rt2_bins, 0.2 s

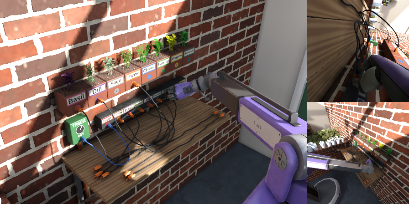R 803 -342 87, 87 -1 -50, 1 100 0, 0, tips 15 40 121, 16 62 122, 6 35 82, -8 30 73, -17 31 64. Base. Camera -41 696 878, 58 -62 -53, -73 -68 0

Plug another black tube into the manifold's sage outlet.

0 131 128 128 128 128 131 254 128 128 128 128 128 128 128 128 127 128 127 126 128 128 126 128 128 128
